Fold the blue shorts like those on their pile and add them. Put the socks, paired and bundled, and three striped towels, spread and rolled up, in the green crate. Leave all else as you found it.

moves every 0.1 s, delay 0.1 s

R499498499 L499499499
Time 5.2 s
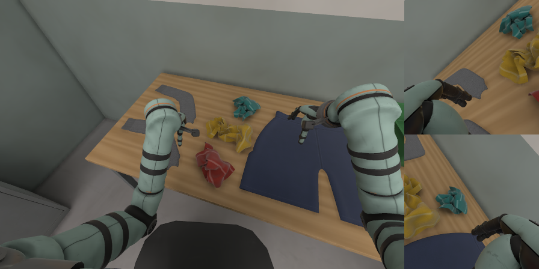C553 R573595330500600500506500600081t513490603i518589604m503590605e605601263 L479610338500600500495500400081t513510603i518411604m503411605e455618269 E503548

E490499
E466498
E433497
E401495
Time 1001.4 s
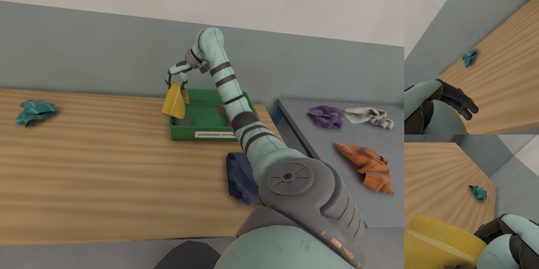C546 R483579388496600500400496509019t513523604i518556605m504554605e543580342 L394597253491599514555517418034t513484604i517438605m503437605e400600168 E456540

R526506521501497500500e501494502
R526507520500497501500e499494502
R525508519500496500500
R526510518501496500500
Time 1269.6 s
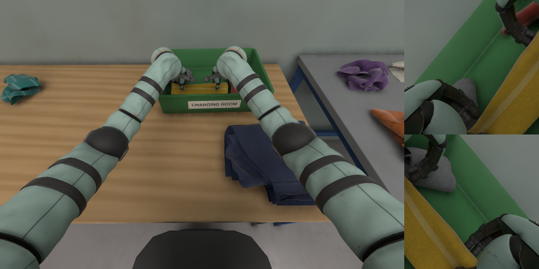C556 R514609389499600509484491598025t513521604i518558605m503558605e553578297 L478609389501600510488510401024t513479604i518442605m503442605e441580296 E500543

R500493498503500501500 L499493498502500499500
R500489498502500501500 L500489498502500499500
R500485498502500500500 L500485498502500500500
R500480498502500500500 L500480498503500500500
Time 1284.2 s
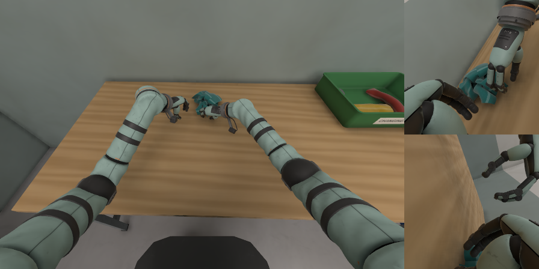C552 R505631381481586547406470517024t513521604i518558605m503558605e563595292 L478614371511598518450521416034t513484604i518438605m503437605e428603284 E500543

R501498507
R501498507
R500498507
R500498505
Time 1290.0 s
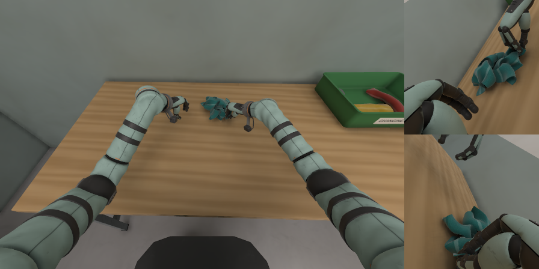C552 R529628380484594531428468561000t514533605i519542605m502538606e580598285 L478614371511598518450521416034t513484604i518438605m503437605e428603284 E500543

hold
L501498499t500498500i500502500m500502500
L505498500500499500500t500496500i500501500m500501500
L511499502499497501500t500499500m500502500
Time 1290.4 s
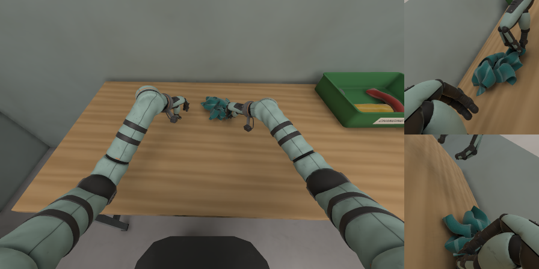C552 R529628380485594531428468562000t514533605i519542605m502538606e580598285 L478614371511598518450521416032t513483604i518439605m503438605e428603284 E500543

L516500505498495501500t500496500i500502500
L520501506497493501500t501492498i500505499m500503499e515490511
L522502506497492502500t500499500i500501500m500501500e512487513
L521503506498493502500t500503501i500499501e511485514
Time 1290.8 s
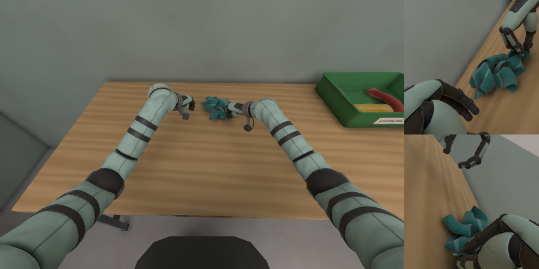C552 R529628380485594531428468562000t514533605i519542605m502538606e580598285 L486615373508599514458516411024t513477603i518442604m503440605e434601287 E500543

L521503506498493501500m500499501e512484513
L521503506498493501500e514482513
L521504506497493501500e517481513
L520504507497492501500e522482512
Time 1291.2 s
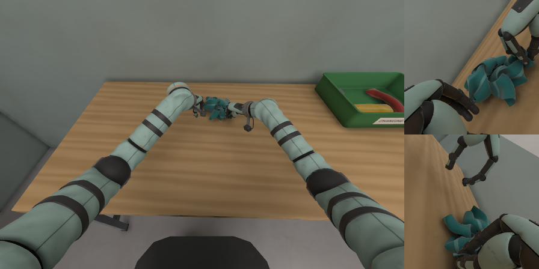C552 R529628380485594531428468562000t514533605i519542605m502538606e580598285 L495618376504599511467512406029t513481605i518440606m503439605e439594293 E500543

L520504508497492501500
L520504508497493501500
L520504507496494501500
L519506507496493500500
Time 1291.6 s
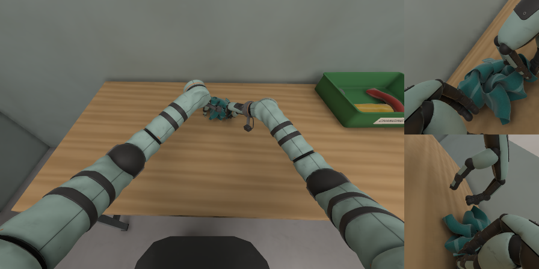C552 R529628380485594531428468562000t514533605i519542605m502538606e580598285 L504620380501600506478506403030t513482605i518440606m503439605e450586297 E500543

L516511505497493500500
L512514502497494501500
L505512500
L500508498500499500500
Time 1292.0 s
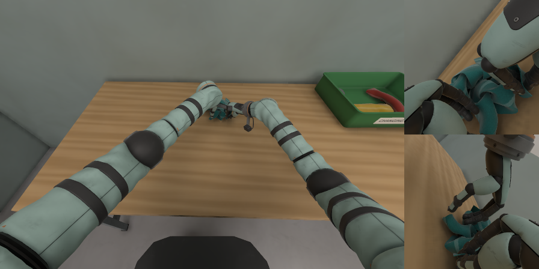C552 R529628380485594531428468562000t514533605i519542605m502538606e579598285 L511626383500600500487500401030t513482605i518440606m503439605e464575298 E500543

hold
L498500497
hold
hold
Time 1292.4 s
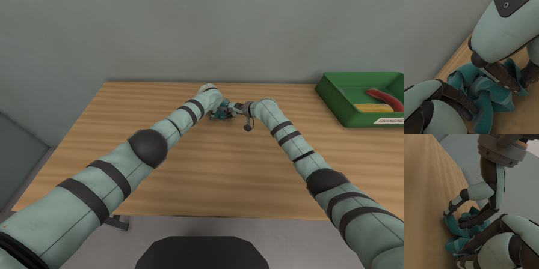C552 R529628380485594531428468562000t514533605i519542605m502538606e580598285 L511628383500600500488500401030t513482605i518440606m503439605e467573298 E500543

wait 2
L498500497
L499502497
L500504497
L500505497
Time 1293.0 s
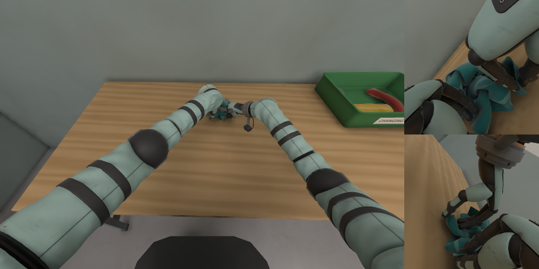C552 R529628380485594531428468562000t514533605i519542605m502538606e580598285 L511629383500600500488500401030t513482605i518440606m503439605e468573298 E500543

L499503496
L498501496
hold
hold
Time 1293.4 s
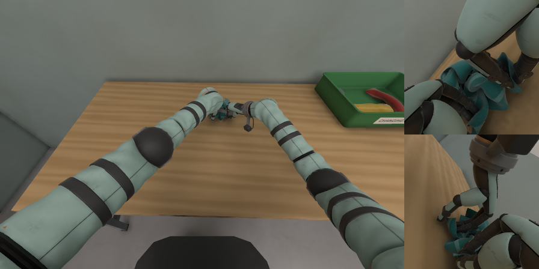C552 R529628380485594531428468562000t514533605i519542605m502538606e579598285 L512632383500600500488500401030t513482605i518440606m503439605e471570297 E500543

hold
Lt500493500i500506500m500505500
hold
Li500507500m500506500
Lt500494500i500507500m500506500
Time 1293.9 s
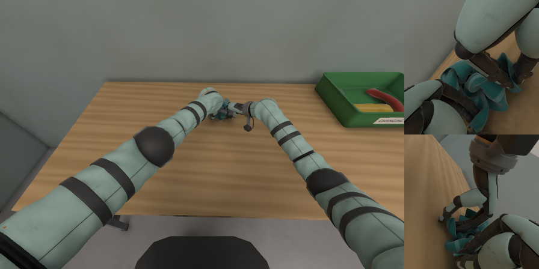C552 R529628380485594531428468562000t514533605i519542605m502538606e579598285 L512632383500600500488500401022t513478605i518443606m503443606e472570297 E500543

Lt500495500i500507500m500506500
Lt500495500i500508500m500506500
Lt500494500i500508499m500506500
Lt500494500i500509499m500506500
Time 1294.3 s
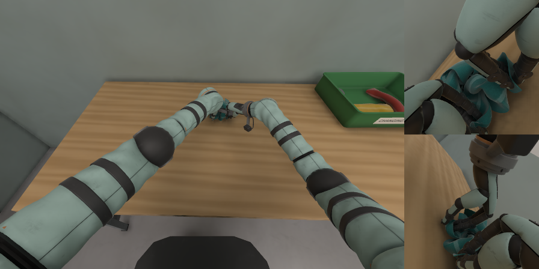C552 R529628380485594531428468562000t514533605i519542605m502538606e579598285 L512632383500600500488500401010t513472605i518450606m503449606e472570297 E500543

Lt500494500i500508499m500506500
Lt500492499i500508498m500506499
Lt500497498i500505498m500507499
Li499503499m500507499
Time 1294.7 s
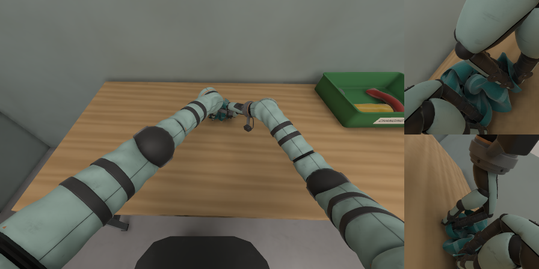C552 R529628380485594531428468562000t514533605i519542605m502538606e579598285 L512632383500600500488500401003t513470606i518455606m503455606e472570297 E500543

Lt500488496i499506498m501503498
Lt501477493i498511496m501504497
Lt503469488i498517492m501506495
Lt503468486i498518491
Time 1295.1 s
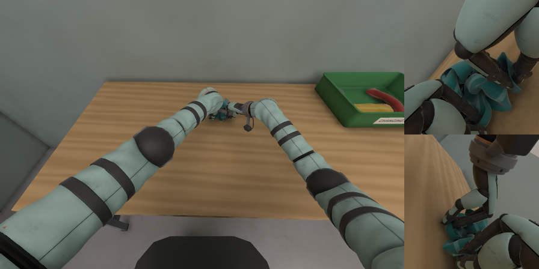C552 R529628380485594531428468562000t514533605i519542605m502538606e579598285 L512632383500600500488500401001t513470606i518457606m504457606e472570297 E500543

Lm500509495
hold
hold
hold
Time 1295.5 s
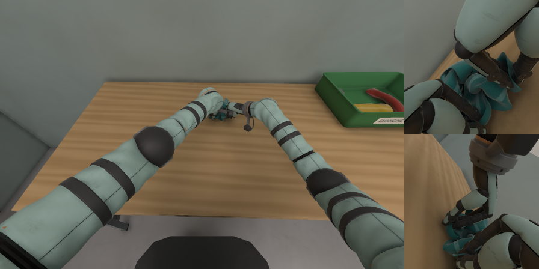C552 R529628380485594531428468562000t514533605i519542605m502538606e579598285 L512632383500600500488500401000t513469606i518456606m501457606e472570297 E500543

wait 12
R499495499500501500500 L494493498502500499500
R498492499499503500500 L489488497503501499500e463529504
R497488500498504500500 L484483495505502499500e461526503
R497484499498505501500 L482480495506502499500e464521500
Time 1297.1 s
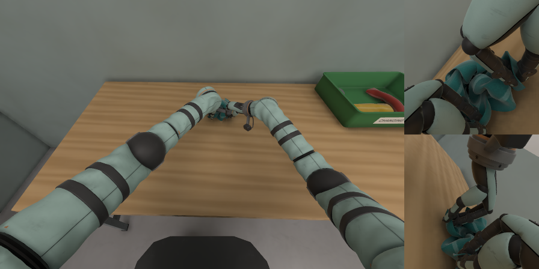C552 R529626380485594530430468564000t514533605i519542605m502538606e579598285 L510630383500600503487503401000t513469606i518456606m501457606e463577298 E500543

R498482498499506502500 L481478495506502499500
R498482499500506502500 L481478496507501499500
R497482499501507503500 L481478496507501499500
R497481499501507504500 L480479496507501499500
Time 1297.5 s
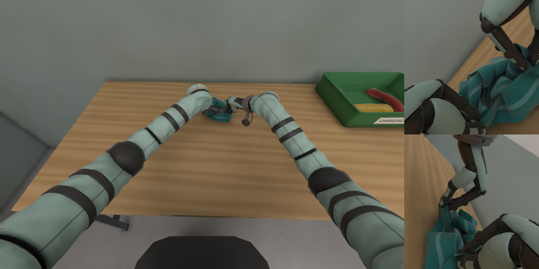C552 R529620380485594530436468570000t514533605i519542605m502538606e580597286 L502621382502599512485513402000t513469606i518456606m501457606e448586297 E500543

R497480499501507503500 L480479497507500499500
R497480499501507503500 L481479497506500499500
R497479499501507503500 L482479497507501499500
R497478499501507503500 L482478498507501499500
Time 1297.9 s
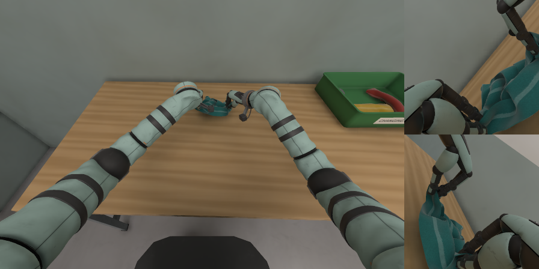C552 R528613380484593532444465575000t514533605i519542605m502538606e580598286 L495613381503598522485522404000t513469606i518456606m501457606e438590296 E500543

R497477499502507503500 L483477498507500499500
R496476499503507503500 L485476498508500498500
R496476499504506503500 L487476498508500498500
R496475500505505503500 L487475498507500499500
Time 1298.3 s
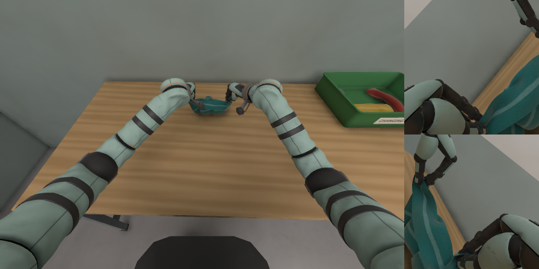C552 R526602380483592537456460580000t514533605i519542605m502538606e578598286 L487602381506594534484534407000t513469606i518456606m501457605e430591294 E500543

R497475500505505503500 L488474499507500499500
R497475499505506503500 L489475499508500499500
R496474499505506503500 L490475499508500499500
R496475499504505503500 L491475499507500499500
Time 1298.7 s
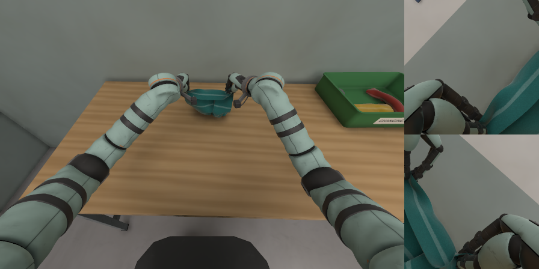C552 R525593381482588543464453580000t514533605i519542605m502538606e576597287 L483593381507590543485543411000t513469606i518456606m501457605e425591293 E500543

R497480499503504502500 L494480499506500499500
R498485499503503501500 L496485499504500499500
L498492499
R500497499 L500496499501500500500
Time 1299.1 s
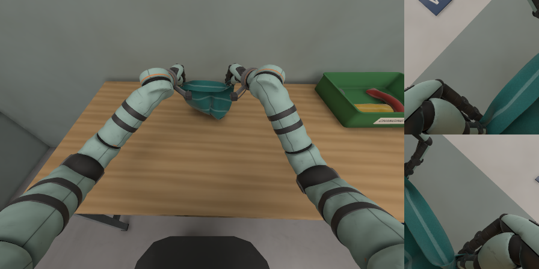C552 R524583381483585550472447580000t514533605i519542605m502538606e573597289 L479583381509585552486552416000t513469606i518456606m501457605e423590293 E500543

L500498499
hold
hold
hold
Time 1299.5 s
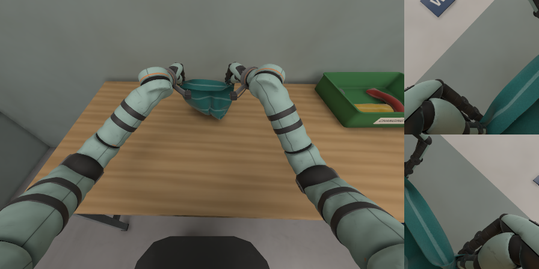C552 R524583381483585550472447580000t514533605i519542605m502538606e573597289 L479583381509585552486553416000t513469606i518456606m501457605e422590293 E500543

hold
hold
hold
hold
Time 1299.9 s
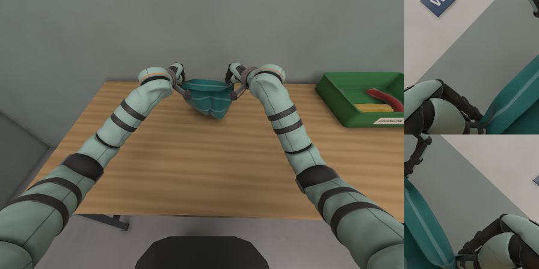C552 R524583381483585550472447580000t514533605i519542605m502538606e573597289 L479583381509585552486553416000t513469606i518456606m501457605e422590293 E500543

hold
hold
R501490500502500501500 L500491500502500500500
R502482501504501502500 L499482501504500499500
R502475503506501502500 L498475503507499499500
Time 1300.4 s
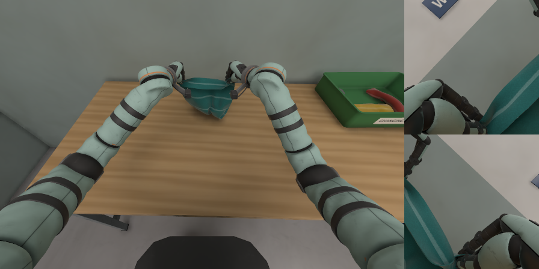C552 R524580382482583552473445579000t514533605i519542605m502538606e573596289 L479580382509584554486555418000t513469606i518456606m501457605e423590293 E500543

R502469504508501502500 L498470505509499499500
R503467505508502503500 L499467506509500498500
R503467505508502503500 L498467506509499498500
R502467506509501503500 L498467506509499499500
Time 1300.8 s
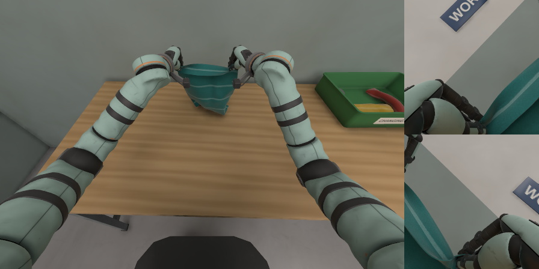C552 R525567384480577561477436573000t514533605i519542605m502538606e573593291 L478568385511576564488565425000t513469606i518456606m501457605e423586296 E500543

R502468506509501503500 L499468506509500499500
R502468507508502502500 L499467507508500499500
R502468508507502502500 L498468508507500499500e500483508
R502468508507501502500 L498468509507500499500e500482508
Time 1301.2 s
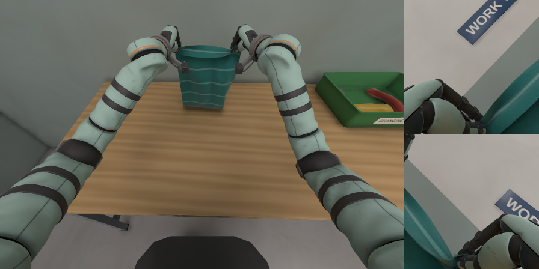C552 R526554388479568570481426565000t514533605i519542605m502538606e572589295 L478553389511568573489574433000t513469606i518456606m501457605e424581298 E500543

R501468509507501502500 L498468509507500499500e503483508
R501468510507502502500 L499468509507500499500e504483507
R502470509506502502500 L499470509507499499500e504483507
R502476507505501501500 L499476507506499499500e504487505
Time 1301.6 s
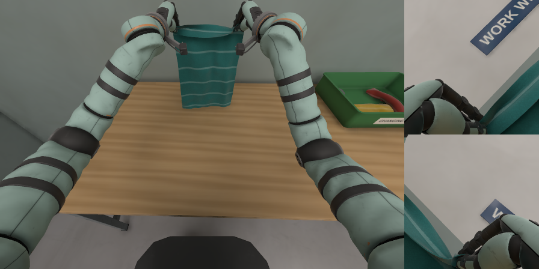C552 R526540393478560577484420558000t514533605i519542605m502538606e570582299 L478540394512560579491580441000t513469606i518456606m501457605e424574302 E500543

R501483505504501501500 L499483505504500499500
R501490502 L499490502
R500496499 L499496499
R500498498
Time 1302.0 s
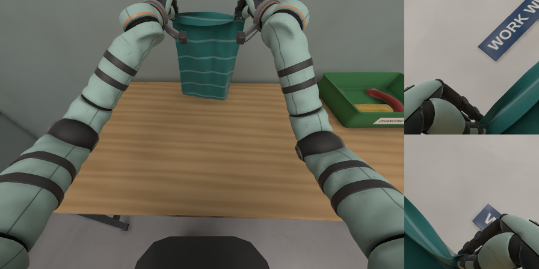C552 R527534396478556580486417555000t514533605i519542605m502538606e569577301 L477534396513556582492583444000t513469606i518456606m501457605e425569303 E500543

hold
hold
hold
hold
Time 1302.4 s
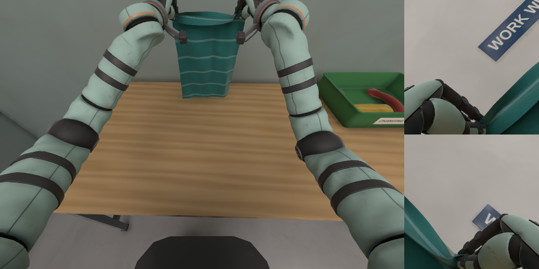C552 R526534396478556580486417554000t514533605i519542605m502538606e569577301 L477534396513556582492583445000t513469606i518456606m501457605e426569303 E500543

hold
hold
hold
hold
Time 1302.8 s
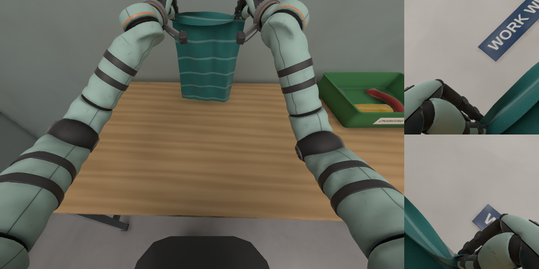C552 R526534396478556580486417554000t514533605i519542605m502538606e569577301 L477534396513556582492583444000t513469606i518456606m501457605e426569303 E500543

hold
hold
hold
hold
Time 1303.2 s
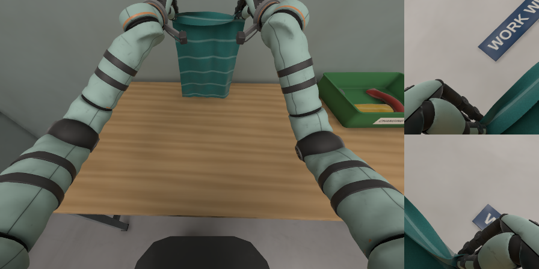C552 R526534396478556580486417554000t514533605i519542605m502538606e569577301 L477534396513556582492583444000t513469606i518456606m501457605e426569303 E500543

hold
hold
hold
hold
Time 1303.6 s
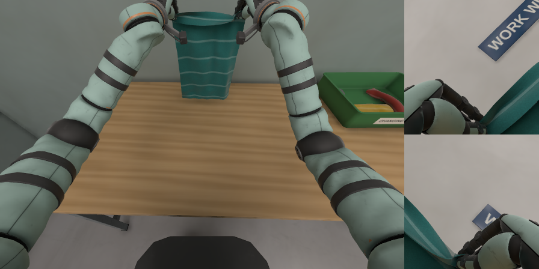C552 R526534396478556580486417554000t514533605i519542605m502538606e569577301 L477534396513556582492583444000t513469606i518456606m501457605e426569303 E500543

hold
hold
hold
hold
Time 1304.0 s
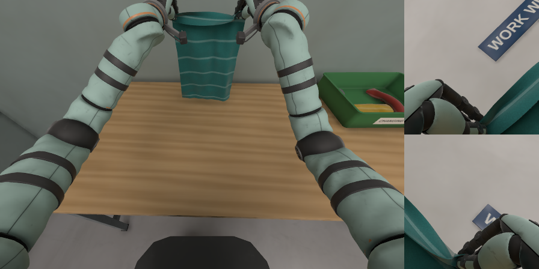C552 R526534396478556580486417554000t514533605i519542605m502538606e569577301 L477534396513556582492583444000t513469606i518456606m501457605e426569303 E500543

hold
hold
hold
hold
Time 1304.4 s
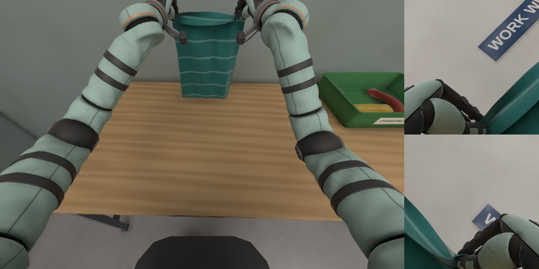C552 R526534396478556580486417554000t514533605i519542605m502538606e569577301 L477534396513556582492583444000t513469606i518456606m501457605e426569303 E500543

hold
hold
hold
hold
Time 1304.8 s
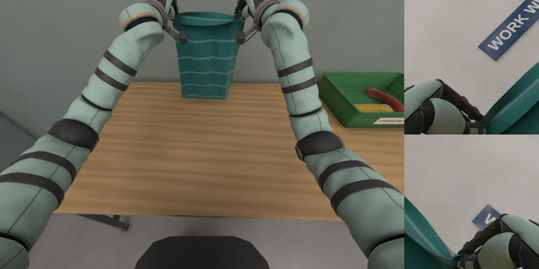C552 R526534396478556580486417554000t514533605i519542605m502538606e569577301 L477534396513556582492583444000t513469606i518456606m501457605e426569303 E500543

hold
hold
hold
hold
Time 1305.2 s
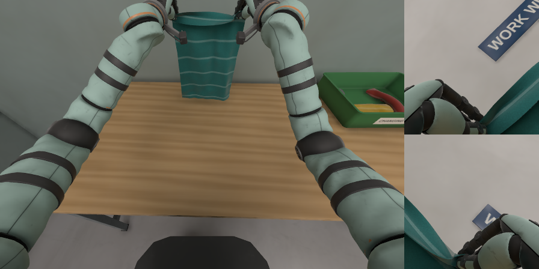C552 R526534396478556580486417554000t514533605i519542605m502538606e569577301 L477534396513556582492583444000t513469606i518456606m501457605e426569303 E500543

hold
hold
hold
hold
